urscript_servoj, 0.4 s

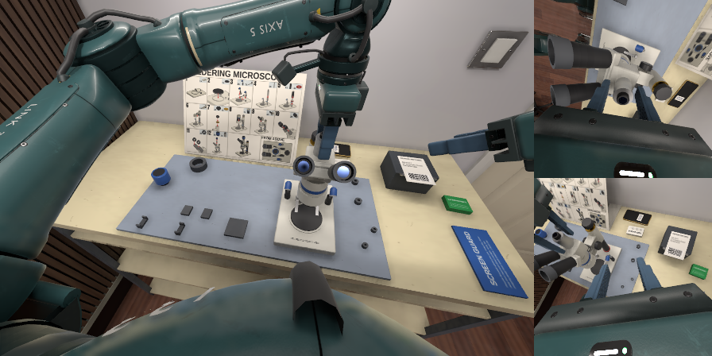R joints 109 81 -83 135 -90 65 -152, 413 -227 1156, 61 36 -71, 51 -86 0, 48. L joints 101 7 -81 81 -80 101 -9, 440 -37 1112, -1 -1 -100, 100 8 -1, 45. Torso joints 418. Base. Head 10 46. Camera 109 14 1347, 68 12 -72, 17 -99 0
servoj([1.8944, 1.4144, -1.4555, 2.3532, -1.5664, 1.1286, -2.6603]) # right
rq_move(144) # right
servoj([1.7677, 0.1166, -1.4189, 1.4185, -1.3926, 1.7618, -0.1552]) # left
rq_move(150) # left
set_torso([0.418])
set_base([0.000, 0.000, 0.0000])
set_head([0.1729, 0.8019])

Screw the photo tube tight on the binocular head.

servoj([1.7855, 0.1221, -1.4438, 1.4251, -1.3759, 1.7394, 0.3455]) # left
set_head([0.1706, 0.8012])
